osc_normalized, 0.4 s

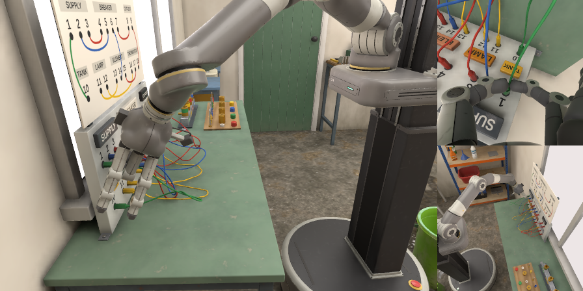R 808 326 169, 55 -28 -79, -1 94 -35, 1, tips 0 -15 157, 30 122 159, 0 10 158, -30 123 158. Camera 623 925 479, -5 -91 -41, -100 8 -4

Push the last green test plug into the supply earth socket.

[0.039, 0.000, 0.004, 0.000, 0.000, 0.000, 1.00, 0.000, 0.011, -0.003, 0.000, -0.069, 0.055, 0.000, -0.016, -0.002, 0.000, -0.062, 0.047]
